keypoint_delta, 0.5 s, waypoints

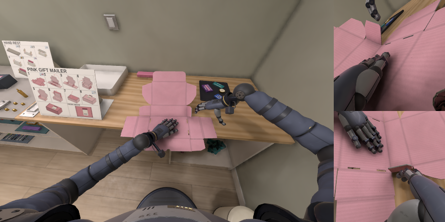R 243 495 382, 14 99 -10, -80 17 58, 96, tips 25 -28 114, 21 130 107, 4 134 108, -13 133 103, -32 125 83. L 1 619 342, 21 94 26, -62 33 -72, 31, tips 56 -104 74, 27 -145 96, 4 -154 101, -17 -146 97, -40 -123 85. Base. Head 0 49. Camera 1374, 0 75 66, 100 0 0

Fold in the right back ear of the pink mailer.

R500492501501500500501500500t490504502i500487510m500484510r500485511l504490510 L503501504499498497481514476i501498497m499520518r501503502l500500499 B500500500
